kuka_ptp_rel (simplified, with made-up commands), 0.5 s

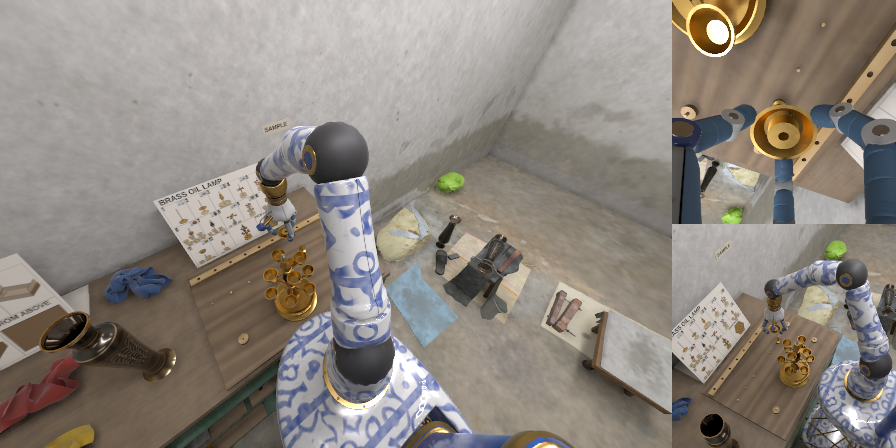R joints 27 30 25 102 -15 51 7, 517 -63 211, 0 0 -100, 100 -5 0, 53, tips 0 -35 146, 30 17 146, -30 17 146. Torso joints 583. Base. Camera 3 103 825, 53 -40 -75, -60 -80 0

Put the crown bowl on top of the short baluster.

PTP_REL {A1 2.67, A2 -18.97, A3 1.95, A4 8.81, A5 9.51, A6 8.16, A7 2.19}
GRIP(38.3)
